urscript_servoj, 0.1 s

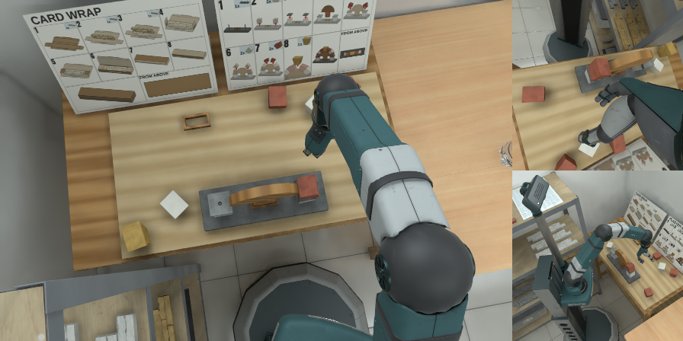R joints -29 39 91 53 -124, 543 222 207, 49 -30 -82, -74 35 -58, 68, tips 15 5 124, 21 89 125, 4 89 125. Torso joints 738. Base. Camera 216 297 1087, 21 7 -98, 35 -94 1
servoj([-0.4977, 0.6797, 1.5925, 0.9269, -2.1674])
rq_move(73)
set_thumb([0.015, 0.005, 0.124])
set_index([0.021, 0.089, 0.125])
set_middle([0.004, 0.089, 0.125])
set_torso([0.738])
set_base([0.000, 0.000, 0.0000])

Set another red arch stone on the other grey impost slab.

servoj([-0.4659, 0.6889, 1.6256, 0.6811, -1.9550])
rq_move(72)
